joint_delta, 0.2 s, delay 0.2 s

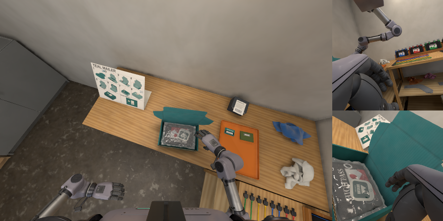R joints -38 14 132 36 -47 -32, 294 -227 934, 20 13 -97, 82 51 24, 86, tips 15 -3 124, 25 97 125, 5 97 125, -15 98 122, -38 94 107. L joints -55 51 106 120 -74 -108, -18 273 910, -34 -56 -76, -17 83 -53, 30, tips 15 -24 124, 23 -70 125, 5 -69 125, -13 -69 122, -33 -71 109. Torso joints 598. Base. Head 0 69. Camera 216 0 1686, 36 0 -93, 0 -100 0

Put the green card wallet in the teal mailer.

R472696425438647785501t500500500i500500500m500500500r500500500l500501500 L500500500499500500500t500500500i500500500m500500500r500500500l500500500 B500500500 E499500
